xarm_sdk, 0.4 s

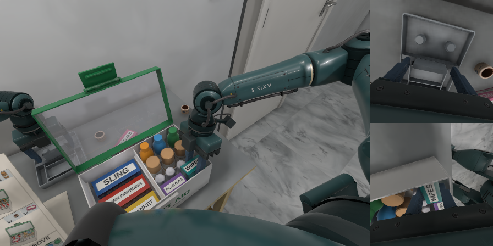R 332 -153 101, -19 20 -96, -96 -25 14, 36. L 583 240 49, 0 2 -100, 24 -97 -2, 92. Base. Head -22 47. Camera 103 -30 553, 63 -26 -73, -38 -92 0
right.set_servo_cartesian([332.3, -153.1, 100.9, 171.8, 14.0, -77.3])
right.set_gripper_position(281)
left.set_servo_cartesian([582.6, 240.1, 49.0, -178.9, -0.5, 14.2])
left.set_gripper_position(709)
base.move(0.0, 0.0, 0.0)
head.move(-22.5, 47.1)

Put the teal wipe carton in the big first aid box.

right.set_gripper_position(397)
left.set_servo_cartesian([582.6, 240.2, 49.2, -178.9, -0.5, 14.2])
left.set_gripper_position(638)
base.move(-0.1, 0.1, 0.0)
head.move(-22.4, 47.1)
